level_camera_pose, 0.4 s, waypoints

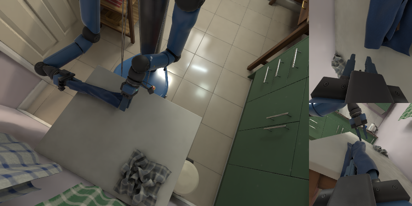R -326 706 299, 91 2 -41, -31 -64 -70, 28. L -92 676 188, -34 66 -67, 30 75 59, 30. Base. Camera 1521, 8 95 30, 100 -8 0
R418677325591502459469436430028 L477669297466566433530575559030 B500500500

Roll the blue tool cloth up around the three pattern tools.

R419676326591502459477421444024
